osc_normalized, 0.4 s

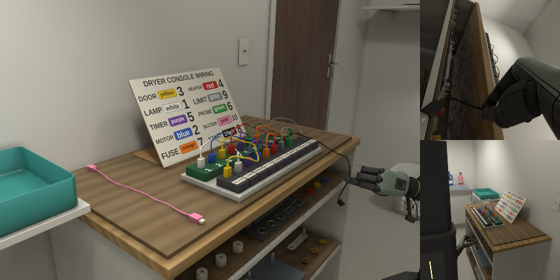R 216 -352 783, 0 -100 -7, 88 -3 47, 0, tips 18 49 149, 23 61 150, 8 54 76, -13 52 67. Base. Camera 1303 -68 1267, -74 -59 -32, -63 78 0

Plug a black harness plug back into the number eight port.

[0.000, 0.000, 0.000, 0.000, 0.000, 0.000, 1.00, 0.000, 0.000, 0.000, 0.000, 0.000, 0.000, 0.000, 0.000, 0.000, 0.000, 0.000, 0.000, 0.000, 0.000, 0.000]
